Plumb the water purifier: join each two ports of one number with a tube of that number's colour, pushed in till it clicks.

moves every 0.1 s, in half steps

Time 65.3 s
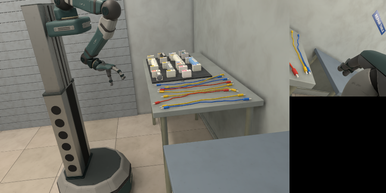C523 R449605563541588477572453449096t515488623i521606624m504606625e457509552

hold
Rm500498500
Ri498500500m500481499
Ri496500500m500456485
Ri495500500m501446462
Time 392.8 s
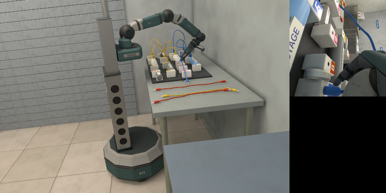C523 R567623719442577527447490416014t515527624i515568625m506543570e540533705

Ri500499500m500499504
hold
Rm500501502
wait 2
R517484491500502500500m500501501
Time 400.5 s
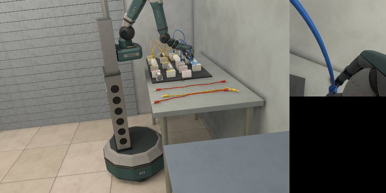C523 R574603651535594504586470458002t516535624i516558626m507545563e506480663

R552458597553514491500
R557484600556516493500
R559504602556516495500
R556524594552516498500
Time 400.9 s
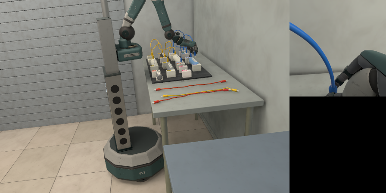C523 R585601672540585534579486440002t515535624i516558626m507545563e506479671

R549540587547514501500
R540552575541514502500
R534560561533512501500
R520562537520506501500
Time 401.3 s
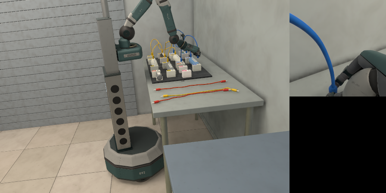C523 R593611686543574552573504432002t515535624i516558626m507545563e519488676

R509554517508502499500
R501532504
hold
R500502498500500500500
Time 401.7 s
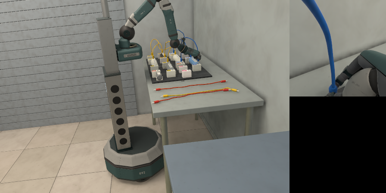C523 R594617688544573553573505432002t515535624i516558626m507545563e525494678

hold
hold
R499504496
R499508494500502500500
R499510494
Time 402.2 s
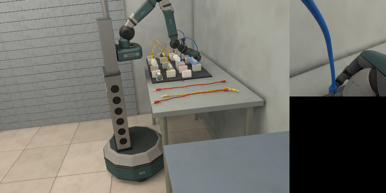C523 R594618687544573552573505432002t515535624i516558626m507545563e526495677

R500510498t503516495i502482493
R500508500
R500508500
R500508500498498498500
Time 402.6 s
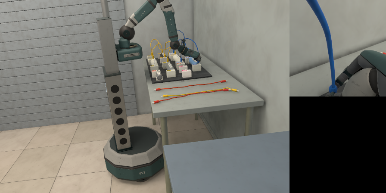C523 R594620687544573552573505431002t516535624i516558626m507545563e527497677

R500508502495496497500
R501506504495496495500
R501506504495496495500
R501506504
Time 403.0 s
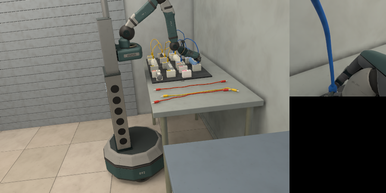C523 R594621687545573551575501433002t517535624i516558626m507545563e528498677

hold
hold
R500502500
Rt501519493i504479491
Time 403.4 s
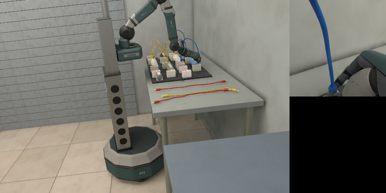C523 R594621687545573551575500434002t517535624i516558626m507545563e529499677

R498502502493494493500t502528487i506470484
R497504505488490488500t503530486i507469483
R496508503490492489500t503531486i506468483
R498512500
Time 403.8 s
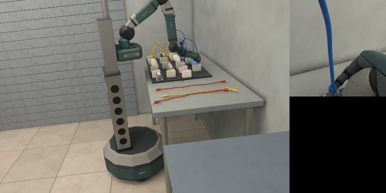C523 R594622688547573549578492437001t517535624i516557626m507545563e530501678

R500514500
R500518500
R500520500
R500522500
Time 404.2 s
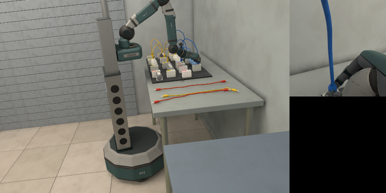C523 R594623688548573549577491437001t518536624i516558626m507545563e532503678

R498518500
hold
Rt500529487
Rt501530486
hold
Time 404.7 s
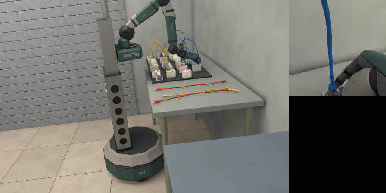C523 R594624688548573549577491437001t519536624i516558626m507545563e532503678

R500508500
R500500500
R500496500
Rt501528487i506469484
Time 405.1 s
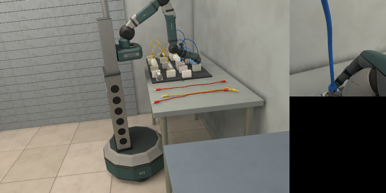C523 R594623688547573549578491437001t517536624i516558626m507545563e531502678

Rt501514495i503484494
R498500498500500500500t501500500i501500500
Rt501498500i500502500
Rt500496500i499504500
Rt499491500i499508499m500499503
